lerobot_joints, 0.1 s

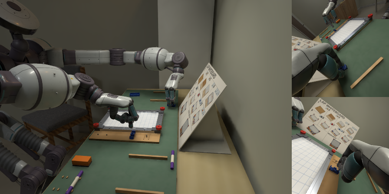R joints 142 55 -116 128 30 -66 94, 742 -170 857, 32 0 -95, 95 0 32, 0, tips 30 55 100, 27 55 152, 8 54 93. L joints 121 32 -85 55 122 -84 -84, 895 195 817, 0 0 -100, 24 97 0, 10, tips 22 -37 153, 23 -79 155, 9 -54 93. Torso joints 277. Base. Camera 933 -871 1242, -16 93 -34, 99 16 -4
{"right_j1.pos": 141.9, "right_j2.pos": 54.8, "right_j3.pos": -116.0, "right_j4.pos": 128.5, "right_j5.pos": 29.8, "right_j6.pos": -66.2, "right_j7.pos": 93.5, "right_grip.pos": 0, "right_thumb_x.pos": 29.6, "right_thumb_y.pos": 54.6, "right_thumb_z.pos": 99.8, "right_index_x.pos": 26.7, "right_index_y.pos": 54.8, "right_index_z.pos": 151.7, "right_middle_x.pos": 8.2, "right_middle_y.pos": 54.4, "right_middle_z.pos": 93.3, "left_j1.pos": 120.8, "left_j2.pos": 32.3, "left_j3.pos": -84.7, "left_j4.pos": 54.8, "left_j5.pos": 121.6, "left_j6.pos": -84.3, "left_j7.pos": -84.0, "left_grip.pos": 8, "left_thumb_x.pos": 21.5, "left_thumb_y.pos": -36.8, "left_thumb_z.pos": 153.4, "left_index_x.pos": 23.4, "left_index_y.pos": -79.3, "left_index_z.pos": 154.7, "left_middle_x.pos": 8.7, "left_middle_y.pos": -54.4, "left_middle_z.pos": 93.4, "t1.pos": 277.4, "forward.pos": 0.0, "left.pos": 0.0, "turn_left.pos": 0.0}

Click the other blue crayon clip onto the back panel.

{"right_j1.pos": 141.9, "right_j2.pos": 54.8, "right_j3.pos": -115.9, "right_j4.pos": 128.5, "right_j5.pos": 29.9, "right_j6.pos": -66.2, "right_j7.pos": 93.4, "right_grip.pos": 0, "right_thumb_x.pos": 30.5, "right_thumb_y.pos": 55.7, "right_thumb_z.pos": 100.1, "right_index_x.pos": 26.7, "right_index_y.pos": 55.8, "right_index_z.pos": 152.8, "right_middle_x.pos": 8.6, "right_middle_y.pos": 54.2, "right_middle_z.pos": 93.6, "left_j1.pos": 120.8, "left_j2.pos": 32.3, "left_j3.pos": -84.8, "left_j4.pos": 54.8, "left_j5.pos": 121.6, "left_j6.pos": -84.3, "left_j7.pos": -84.0, "left_grip.pos": 8, "left_thumb_x.pos": 21.6, "left_thumb_y.pos": -36.6, "left_thumb_z.pos": 153.3, "left_index_x.pos": 23.2, "left_index_y.pos": -79.6, "left_index_z.pos": 154.9, "left_middle_x.pos": 8.7, "left_middle_y.pos": -54.4, "left_middle_z.pos": 93.6, "t1.pos": 277.4, "forward.pos": 0.0, "left.pos": 0.0, "turn_left.pos": 0.0}
